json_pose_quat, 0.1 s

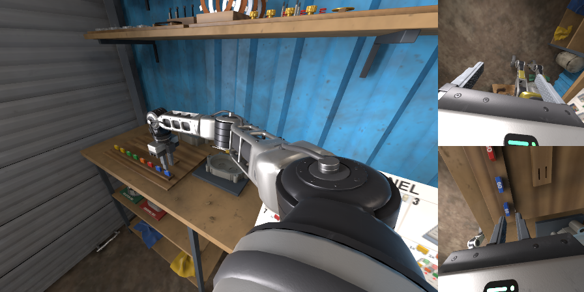R 553 -419 79, 0 0 -100, 0 -100 0, 21. L 340 301 354, 0 0 -100, 0 -100 0, 110. Base. Head -58 32. Camera 88 -76 507, 45 -72 -53, -85 -53 0
{"right": {"position": [0.553, -0.419, 0.079], "rotation": [0.002, -1.000, 0.000, 0.002], "gripper": 0.021}, "left": {"position": [0.340, 0.301, 0.354], "rotation": [0.000, -1.000, 0.000, 0.000], "gripper": 0.110}, "base": [0.000, 0.000, 0.000], "head": [-1.013, 0.559]}

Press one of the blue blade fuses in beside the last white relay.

{"right": {"position": [0.562, -0.410, 0.069], "rotation": [0.000, -1.000, 0.000, 0.000]}, "head": [-1.011, 0.559]}
